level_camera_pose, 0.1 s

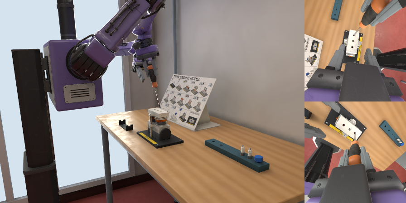R -4 96 1154, 18 98 -5, 94 -19 -28, 29. L -23 128 1250, 29 72 -62, -90 0 -43, 54. Base. Camera 416, -1 19 98, 100 4 0
R499524539518598495594481472029 L494532562529572438410500457054 B500500500

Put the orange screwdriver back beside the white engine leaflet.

R501525538532594509591467526001 L495522558530573438410500457054
